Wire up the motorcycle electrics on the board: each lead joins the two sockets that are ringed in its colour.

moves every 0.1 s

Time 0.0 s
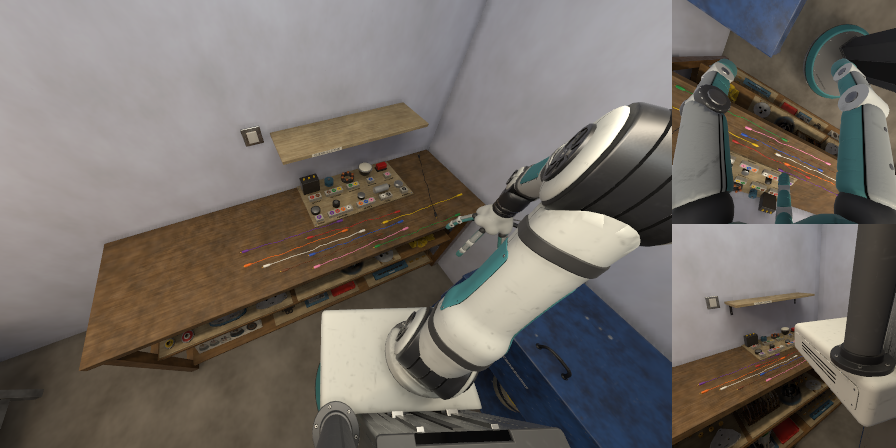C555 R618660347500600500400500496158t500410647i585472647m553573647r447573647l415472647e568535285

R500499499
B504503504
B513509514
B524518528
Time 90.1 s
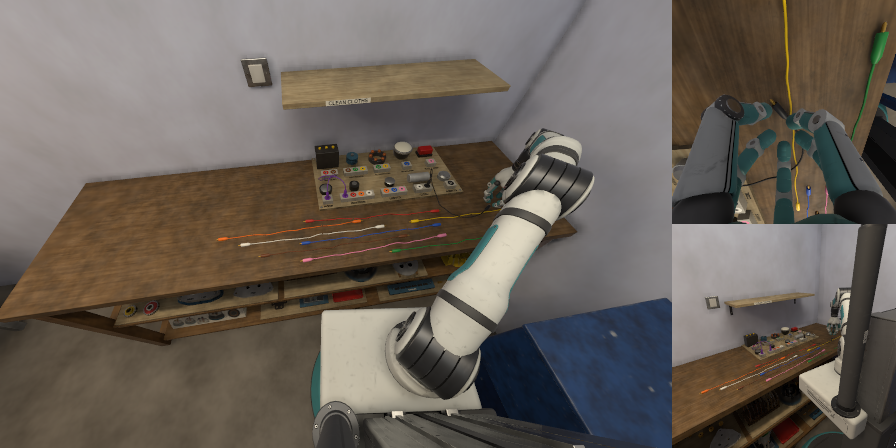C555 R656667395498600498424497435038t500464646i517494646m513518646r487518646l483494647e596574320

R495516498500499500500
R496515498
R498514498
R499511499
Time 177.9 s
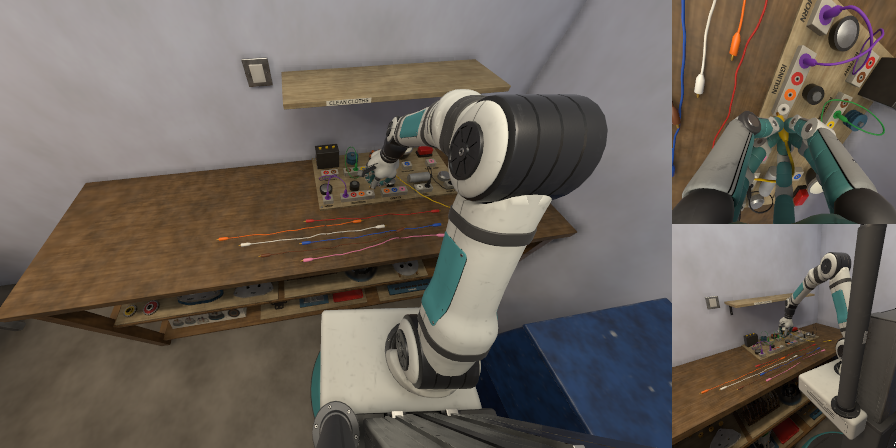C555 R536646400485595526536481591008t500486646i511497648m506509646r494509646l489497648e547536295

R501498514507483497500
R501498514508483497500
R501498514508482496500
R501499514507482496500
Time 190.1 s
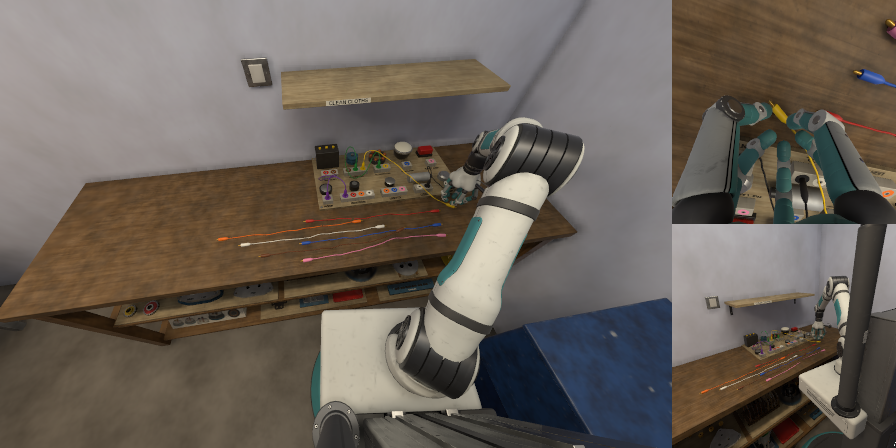C555 R617670400498600501411497546038t500464647i518494647m513518647r487518646l483495647e578559319

R498514499500496500500
R499511499
R500508500
R500506499
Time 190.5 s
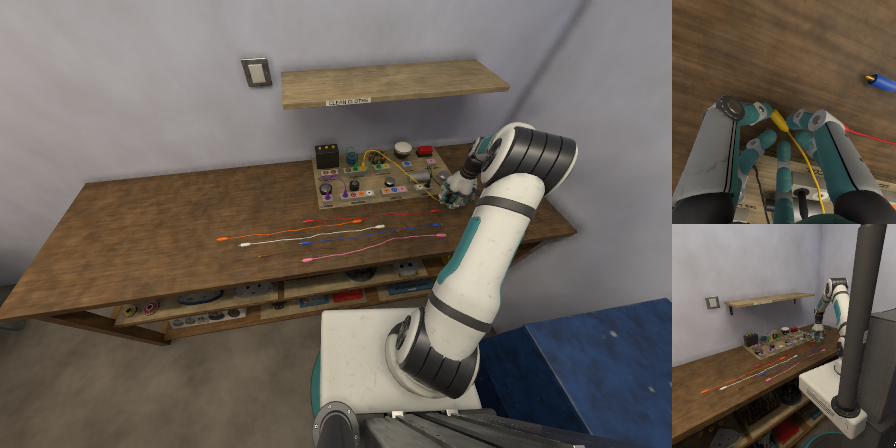C555 R617675400498600501410497543038t500464647i518494647m513518647r487518646l483495647e578561321

R500505499
R500503499
R499503499
Rt500500499
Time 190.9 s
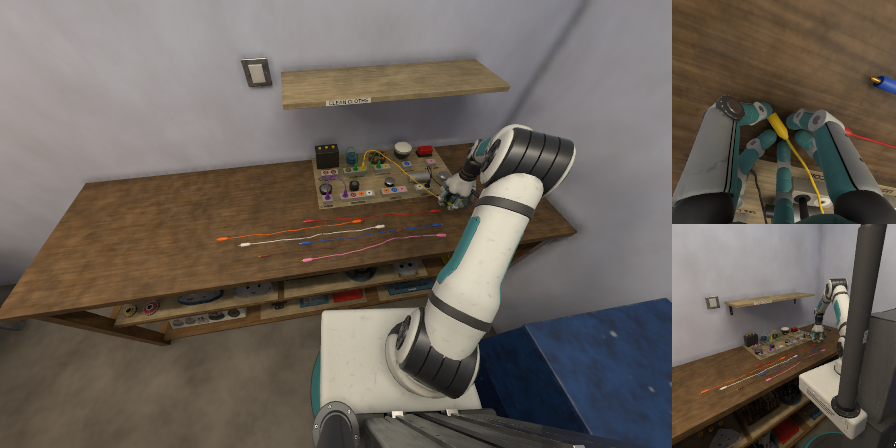C555 R617677400498600501410498543038t500464647i518494647m513518647r487518646l483495647e579562321

hold
Rt500500499
hold
Ri496501500m498497500r502497500l504501500
R500499499t500501501
Rt500502501m498497500r502497500
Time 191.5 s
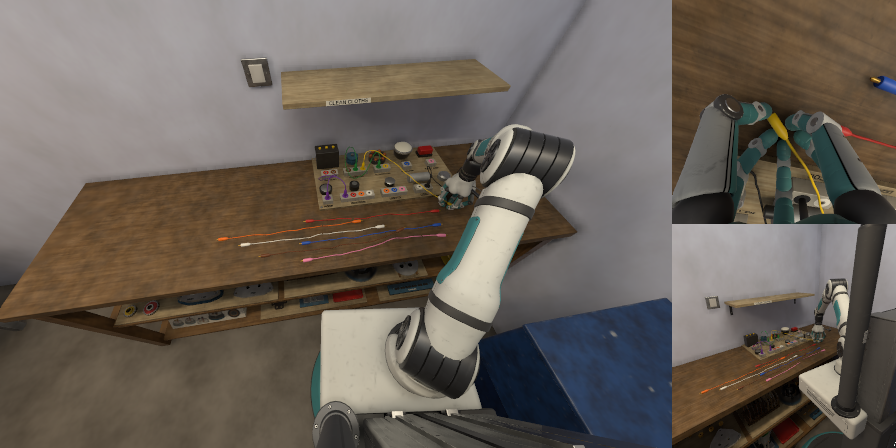C555 R617677400498600501410498543035t500464646i515495647m512516647r488516647l485495647e579562321

Rt500503501i496501500m498497500r502497500l504501500
Rm498497500r502497500l504501500
Ri496501500m498497500r502497500
Rt500499500m498497500r502497500l504501500
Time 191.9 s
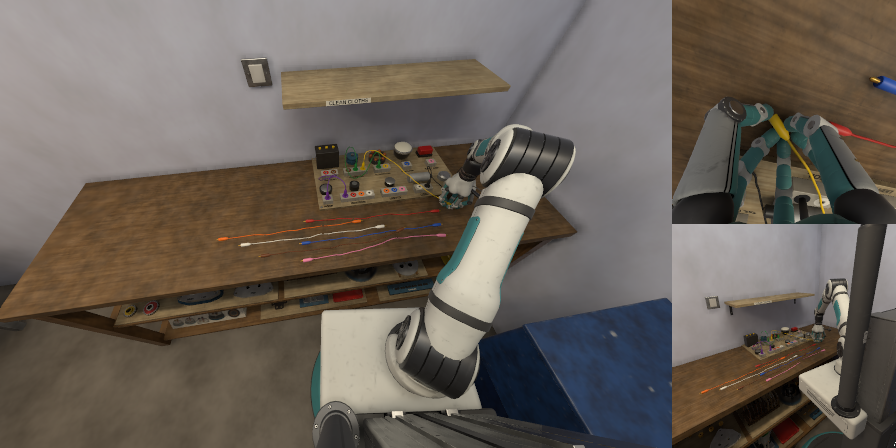C555 R617677400498600501410498543029t500466647i513496648m510513647r490513647l488496648e579562321

Rt500498500
Rt500496499i496501500
Rt500495499i496500500l505500499
Rt500496498l507501497
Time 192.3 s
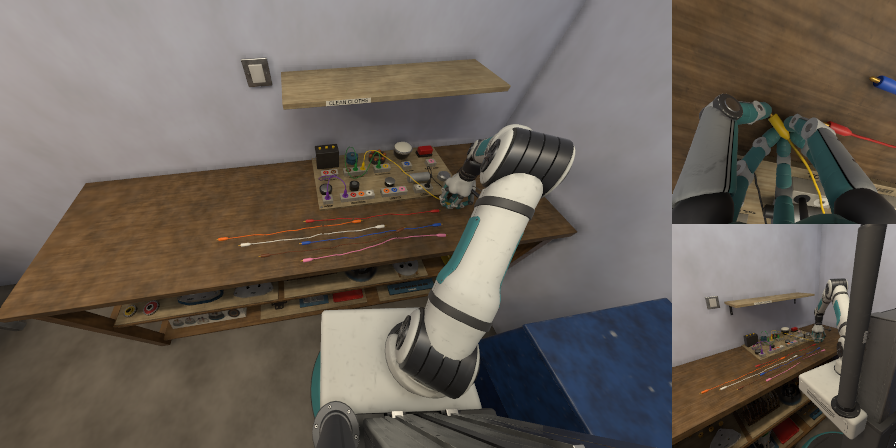C555 R617677400498600501410498543029t500463646i512496649m509512647r491512647l488497649e579562321

Rt500498499i493500498m499499499r501500500l508501496
hold
hold
R500497499t500503502i495500498r501499499l505501497
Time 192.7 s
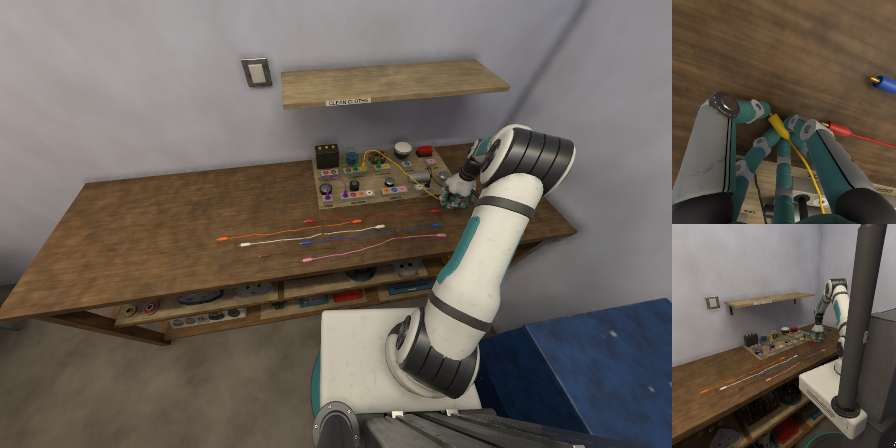C555 R617677400498600501410498543030t500461645i512496650m509512647r491512647l489497649e579562321

R500494499m498498498l507501496
R500490499m497498498r502498498l508501496
R500488499m497498498
R500486500m496498499r502499499
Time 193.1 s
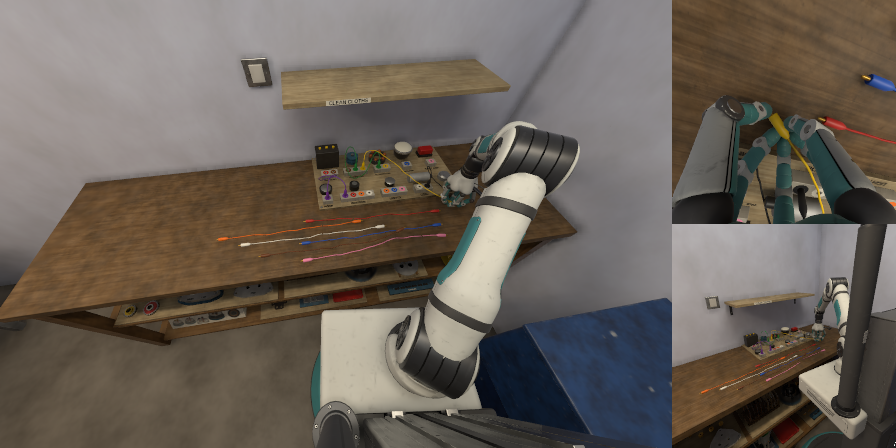C555 R617673400498600501410497543027t500463647i512496650m509511646r492511646l489496649e578560320

R500486500
R499491499
hold
R500499499
hold
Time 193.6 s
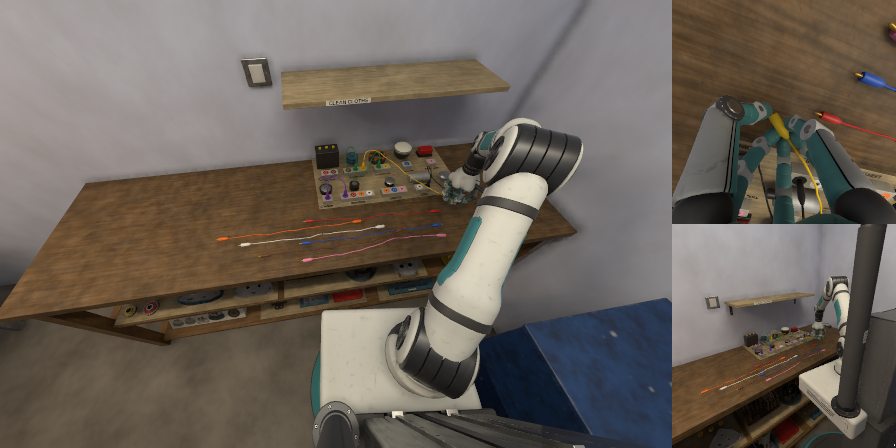C555 R617670400498600501410497543027t500464647i512496650m508511647r491511646l489496649e578559319

hold
hold
Rt500504502m500500499r500501501l507503496
Rm501501499r501501501l508503496
Rt500504502
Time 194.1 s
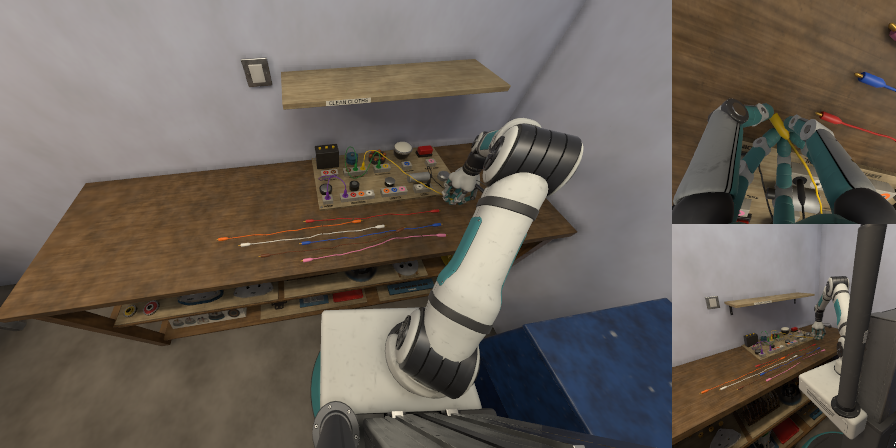C555 R617670400498600501410497543026t500466649i512497650m509512646r492512647l489497648e578559319

Rt500506501
Rt500506501m499500500
Rt500506500m498498500r500499499
hold
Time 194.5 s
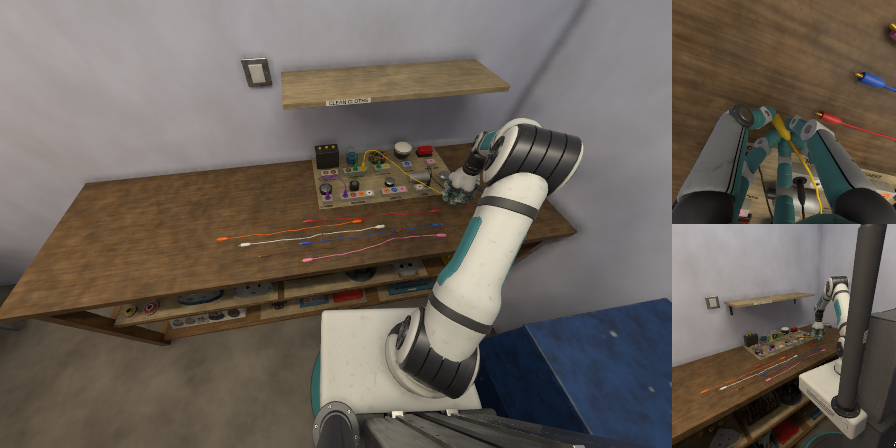C555 R617670400498600501410497543024t500470650i513497650m509513647r492512647l489498648e578559319

hold
hold
Rt500514495m499499500l506499497
Rt500515494l507498497
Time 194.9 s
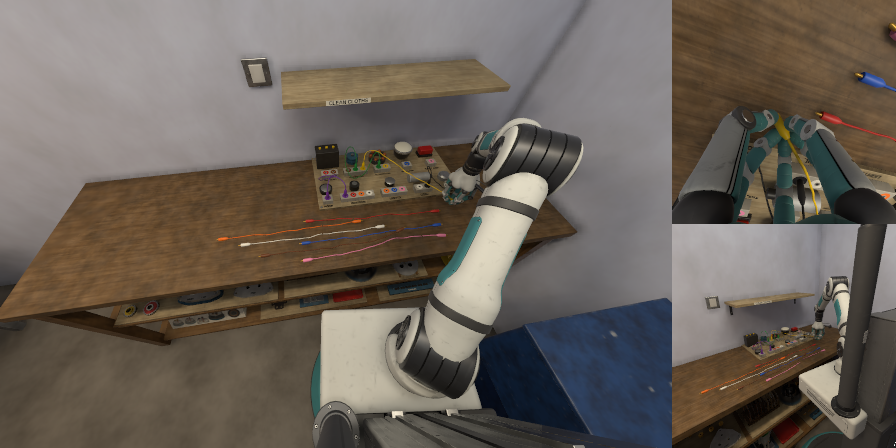C555 R617670400498600501410497543017t500479648i513496650m508511647r492512647l489498648e578559319

Rt500515493m499500499l509498496
Rt500513493i495500498l510497496
Rt500509495m500500499
Rt500504498
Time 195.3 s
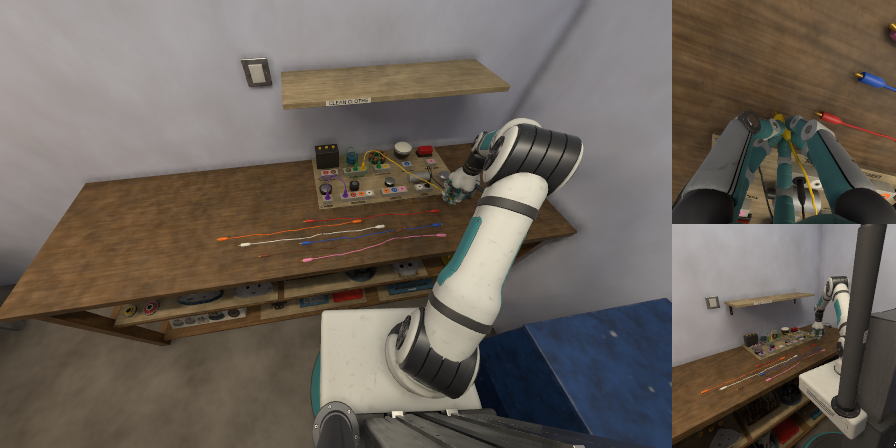C555 R617670400498600501410497543011t500489643i513498650m509513647r492512647l490497648e578559319

Rt500496502m500498499
Rt500490505m500497499
Rt500485506i495500498m499496499
Rt500484506m499499500l508500496
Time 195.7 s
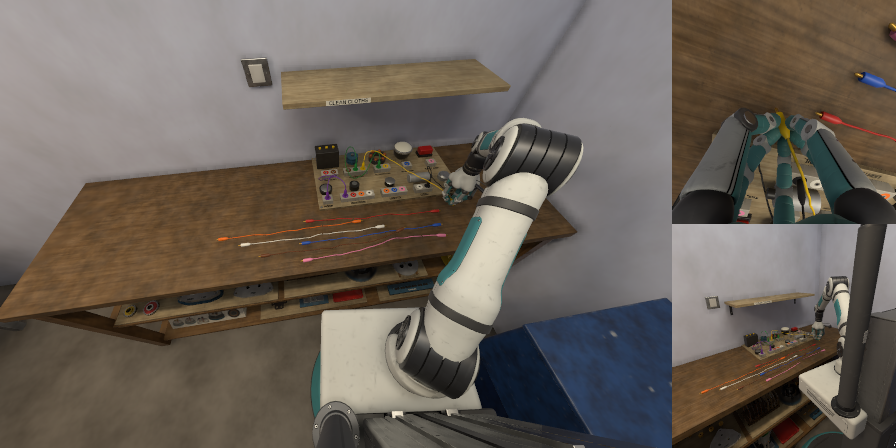C555 R617670400498600501410497543018t500477648i514497651m509511646r492512647l491494648e578559319

Rt500492503i494500498l507503496
hold
hold
hold
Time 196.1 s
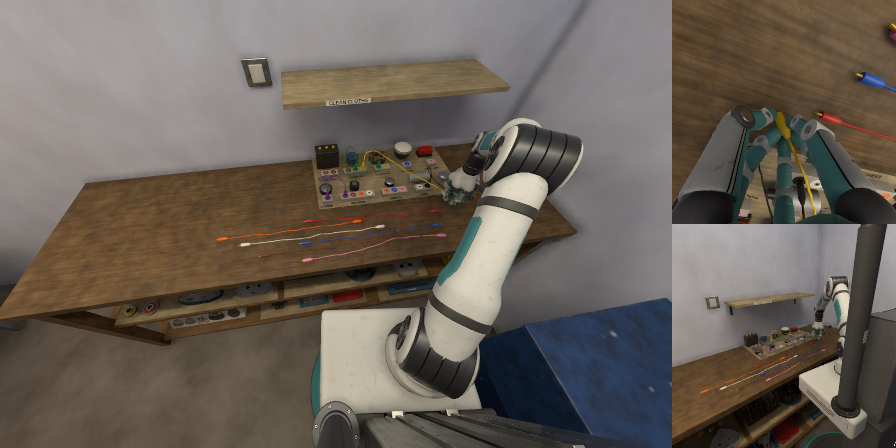C555 R617670400498600501410497543022t500472650i515497651m509511647r492512647l491495648e578559319

hold
R499497499t500512496i491501496m499500500r501498500l502503499
R499494499t500515496r503496500
R500491499
R500489499t500508499r503495500l504502498
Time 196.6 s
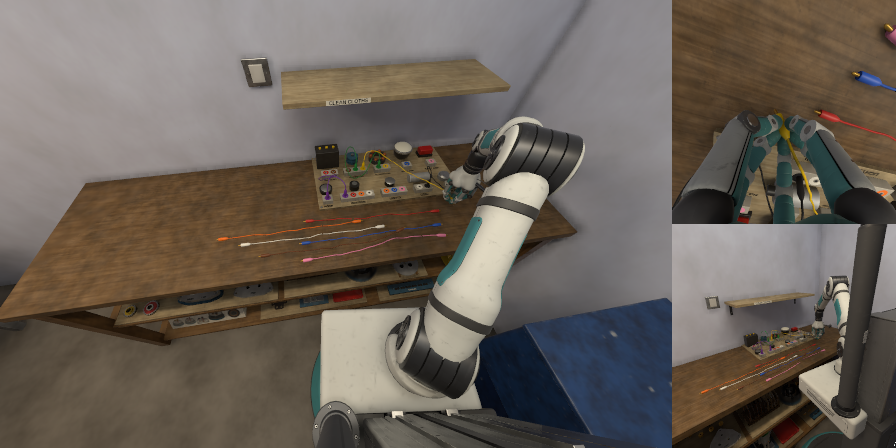C555 R617669400498600501410497543013t500483647i513497650m508512647r493510647l489496649e577558319

R500487499t500503498i486503494m496494497r504494496l511503494
R500485500t500510494i476506486m490486490r509486489l521506487
R500485500t500516489i468509478m485480483r515479481l529509478
R500486499t500516489i466510475m485480482r515479480l531510476
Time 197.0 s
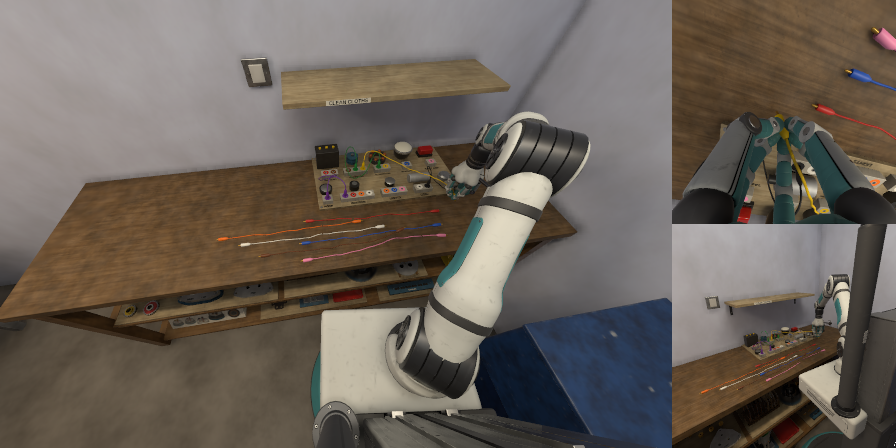C555 R617663400498600501410497543008t500486646i512497650m507509646r494508647l490496649e577556317

R499491499t500515490m486481484r515480481
Rt500515490i466509477r514480482l529510478
R500499499
hold
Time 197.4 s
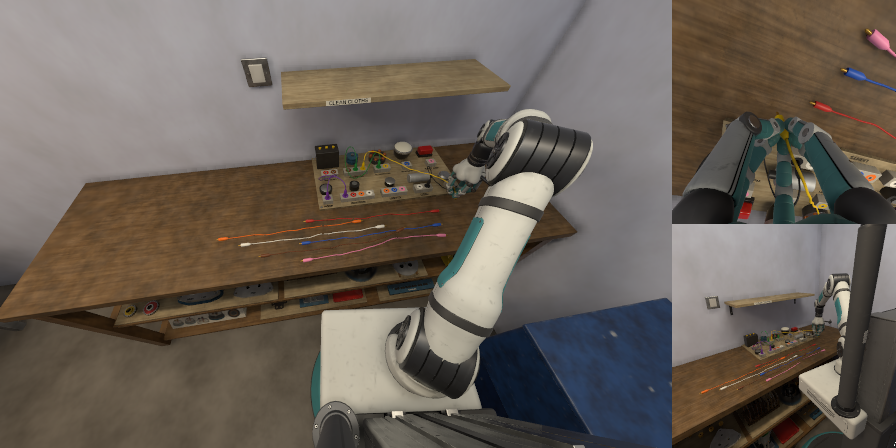C555 R617661400498600501410498543006t500488645i511498650m506509645r494508646l490497648e576556316

hold
hold
hold
R498487501501501500500t500513492i469508479m488483486r513482485l528509480
R494474503502503501500t500512493i470508481m489484487r512483486l526509482
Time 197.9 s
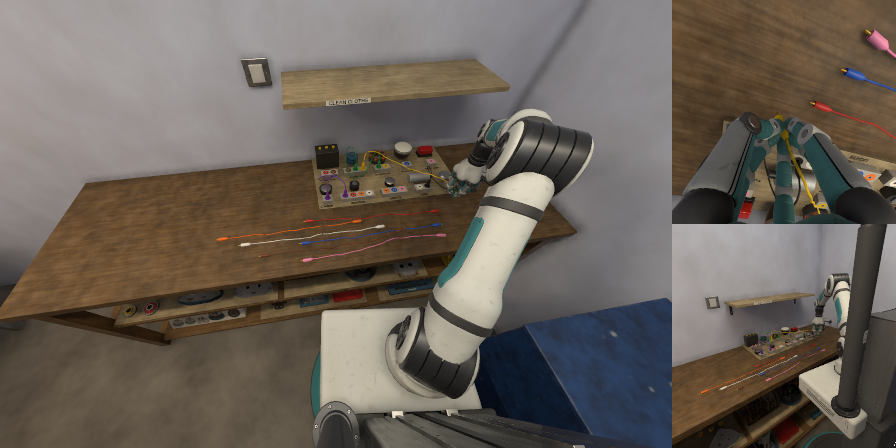C555 R617659400498600501410497543006t500488645i511498651m506509645r494508646l490497648e576555316

R483470511503507504500t500511494i472508482m490485488r511484487l525508483
R473475520505511507500t500510494i473507483m490486489r511485488l524508484
R468482525507513508500t500510494
R469487524508515509500m491486490r511486489l523508485
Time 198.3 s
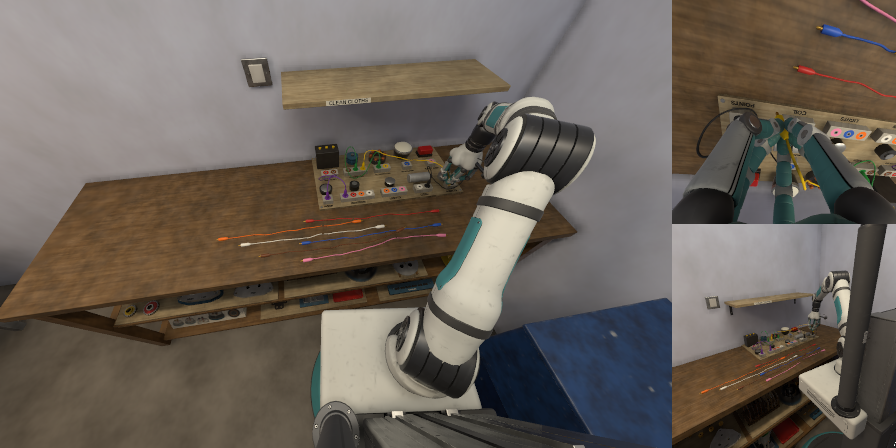C555 R607648408490599509418487555006t500488645i511498651m506509645r494508646l490496649e573553315

R469491522507515509500i474507484m491487490r510486489
R470494522507515509500t500509495
R470497523508515509500
R470499523508516509500
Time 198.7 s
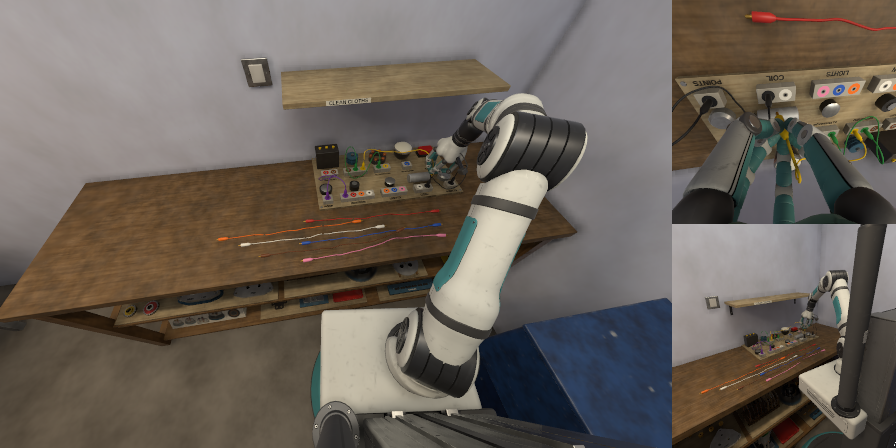C555 R593646419481595523435470570006t500488645i511498651m506509645r494508646l490497649e570552315

R467502524508515509500
R464506526508514508500
R462508528507512507500
R460509530505509505500
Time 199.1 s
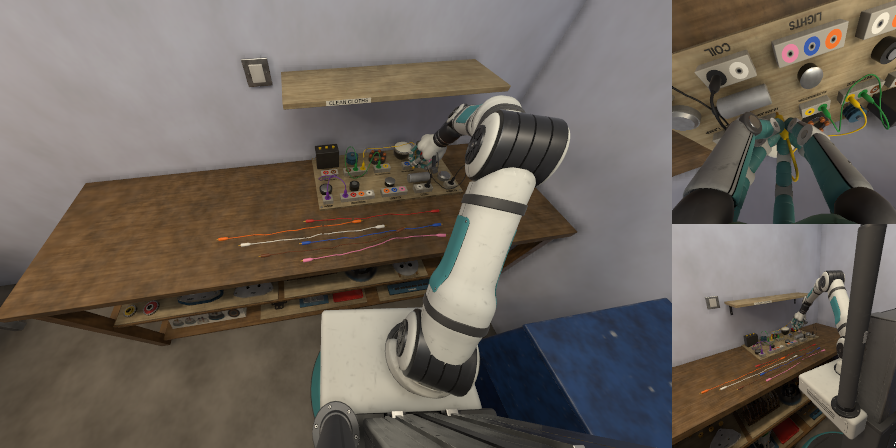C555 R580648429477590536453457578006t500488645i511498651m506509645r494508646l490497649e565552317

R461511533503505503500
R464513533i475506485m491487491l522507486
R471514529
R479514525
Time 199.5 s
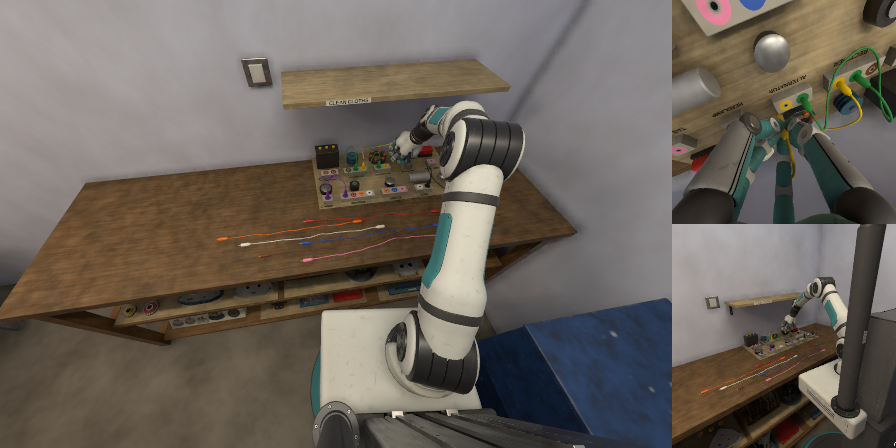C555 R562654444476588540460453579006t500488645i511498651m506509646r494508646l490496649e560560326

R486513521
R491511516
R496506508
hold
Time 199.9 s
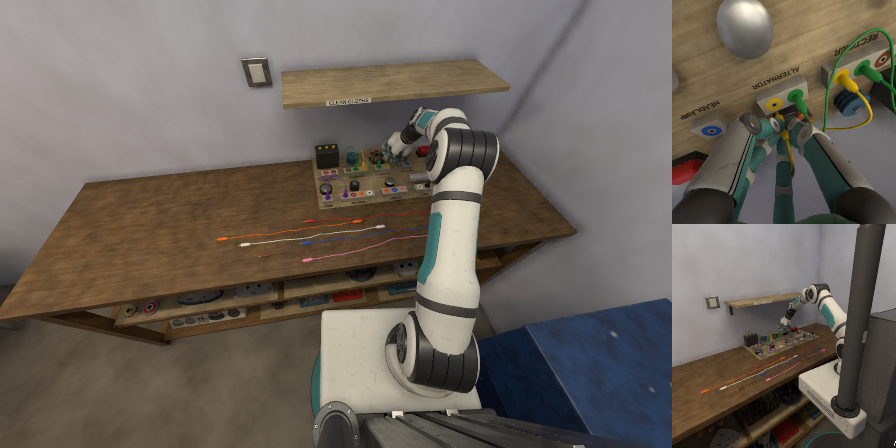C555 R558659452476588540460453579006t500487645i511498651m506509646r494508646l489496649e559567332

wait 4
R501499499
hold
R501499499
hold
hold
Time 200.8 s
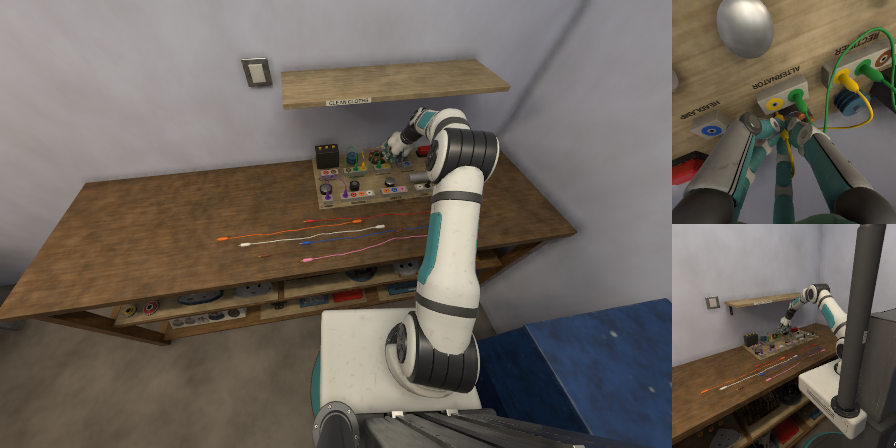C555 R558659452476588540460453579006t500487645i511498651m506509646r494508646l489496649e559567332

R500502499500495500500t500514492i468509479m488482485r514481484l529510480
R500505499499491499500t500515491i466509477m487481484r515480483l531510479
R501507499499492499500m486480483r515480482l531510478
R501505499500496500500i465510476l532510478
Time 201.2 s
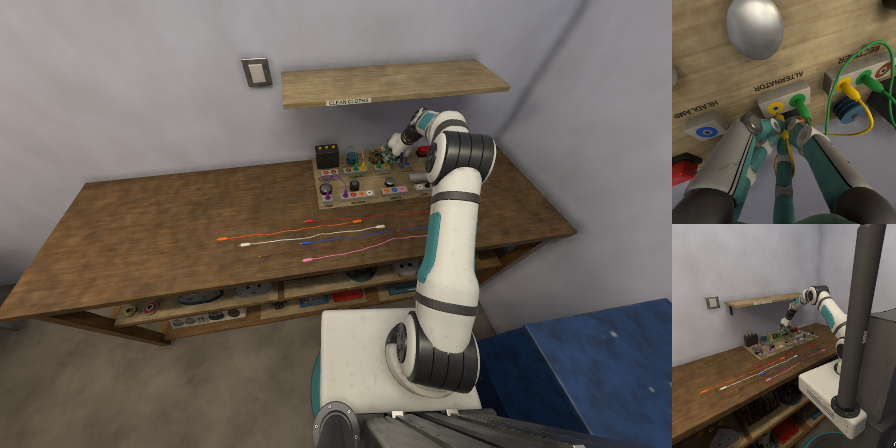C555 R558661452473589537452454575006t500488645i511498651m506509646r494508646l490497649e560570333

R501504499
R500503499
R500503500
R500503499
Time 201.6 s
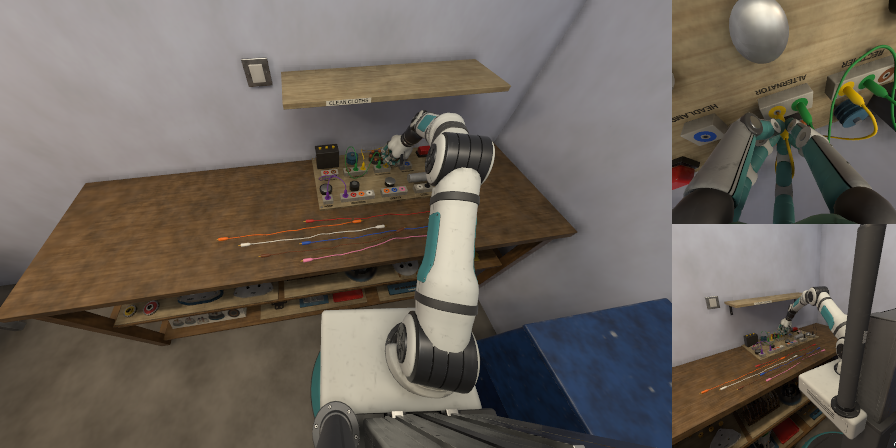C555 R558663452472589537452454575006t500489645i511499651m506509646r494508646l490497650e560571334

R500504499
R500505499
hold
hold
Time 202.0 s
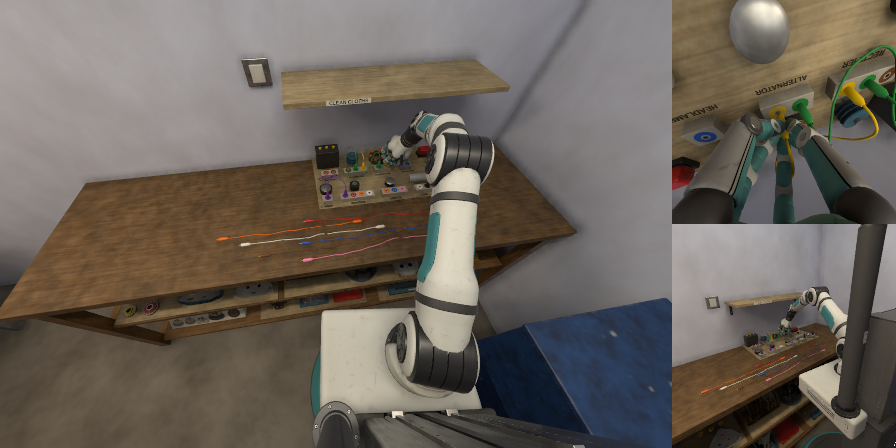C555 R558663452472589537452454574006t500489645i511499651m505510646r494508646l490497650e560571335

R500505500t500521485i455512464m481472473r521472471l542513465
R500506500t500523483i452513459m480470469r522470467l544514461
R499508500t500523482i451513458m480470468r522469466l545514460
R499509500m480469468l545514459
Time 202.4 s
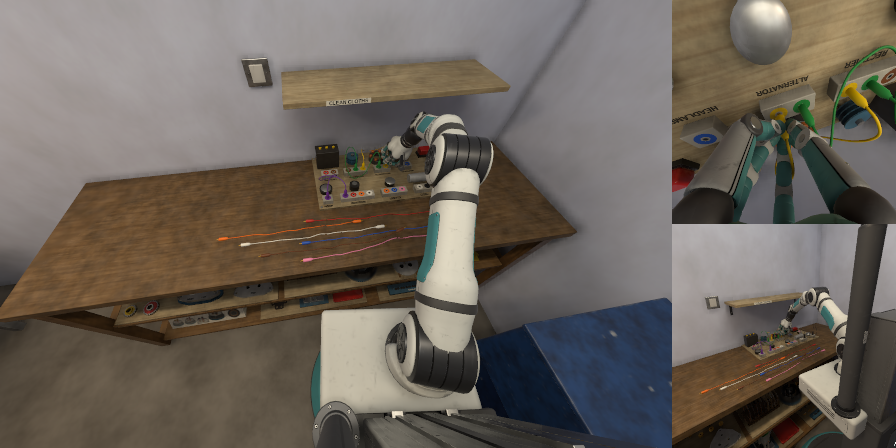C555 R558664452472589537452454575005t500490644i511500651m505510646r494508646l490497650e560572335

R499511500i451512457r523469466
R498512500
R498513500
R498515500
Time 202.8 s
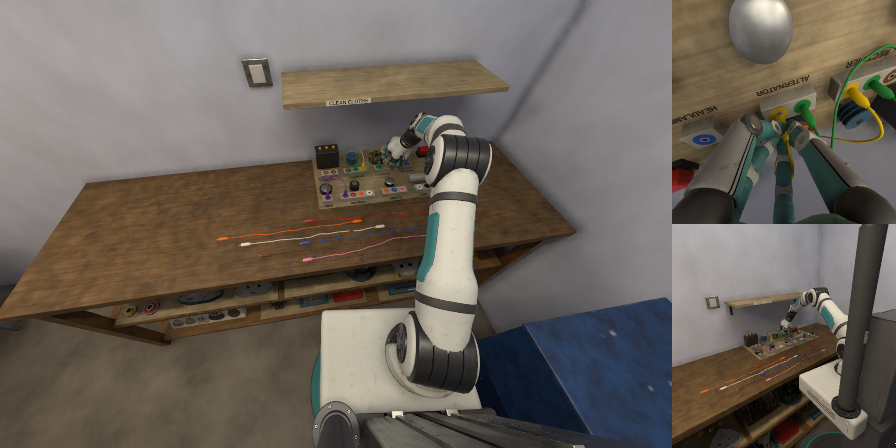C555 R558665453473588538452453574005t500491643i510501651m505511646r493509647l491497650e560573336

hold
hold
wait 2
R498509500
R499505499
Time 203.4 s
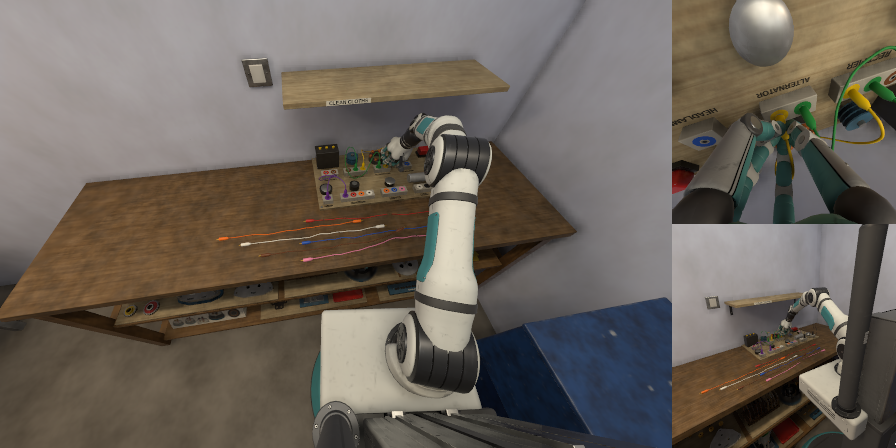C555 R558665453473589538452454574005t500491643i510501651m505510646r493509646l491497650e560573336

R499502499
R500499498
hold
hold
R500501499
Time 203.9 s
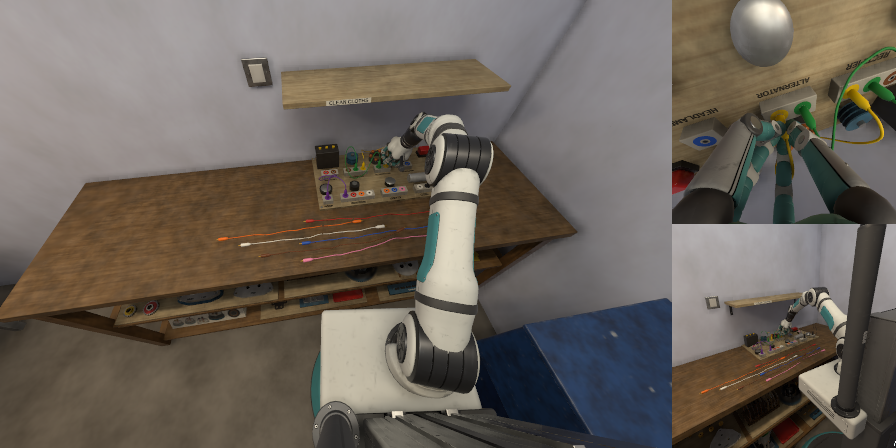C555 R558665452473589537452454575005t500491643i510501651m505510646r493508646l490497650e560572335

R500503500
R500504500
R499506500
R499508500
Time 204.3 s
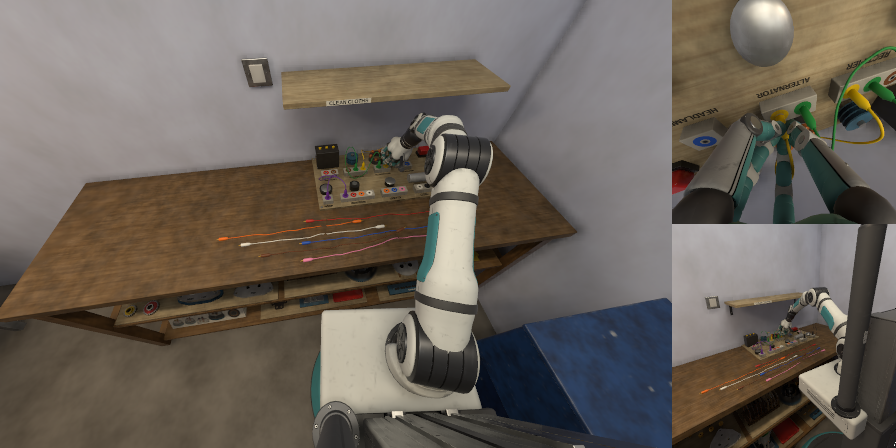C555 R558665452473589537452454574005t500491643i510501651m505510646r493508646l490497650e560572335

R499509500
R499511501
R499513501
hold
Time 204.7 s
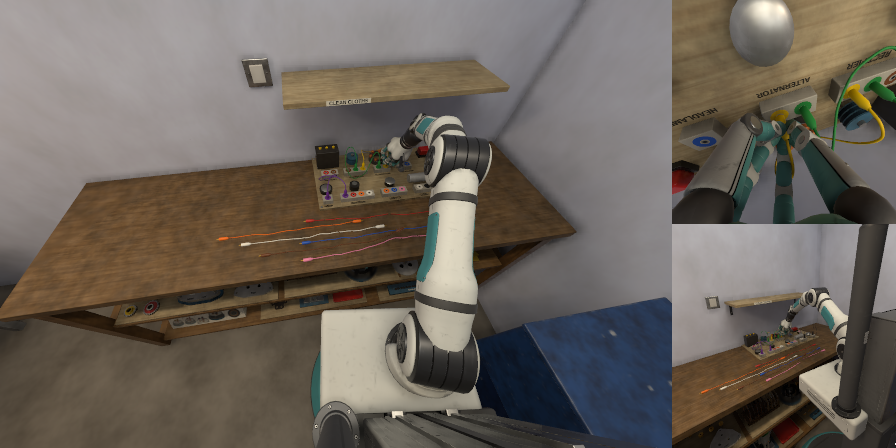C555 R558665453473588538452453574005t500491643i511501651m505511646r494509646l491498650e560573336

hold
R499509500
R500505499
R500502499
R500499499
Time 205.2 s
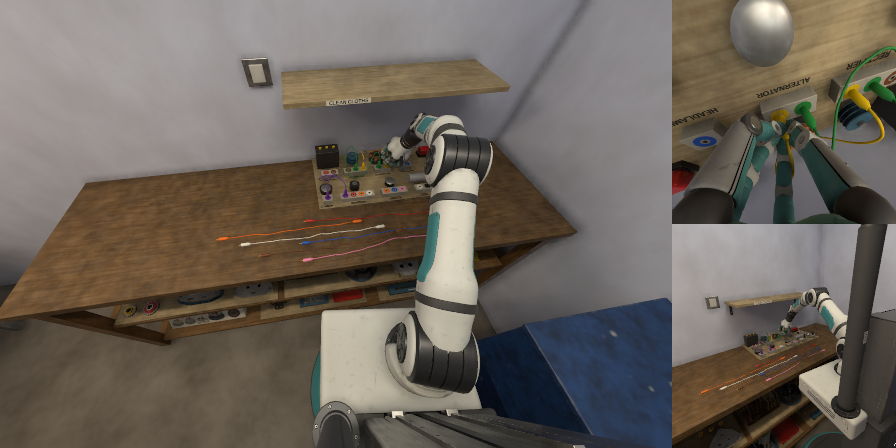C555 R558665452473589537452454575005t500491643i511501651m505510646r494508646l491497650e560572335

R500499499
hold
hold
R499500499501500497500t500524481i449512451m478467463r524467461l547515453
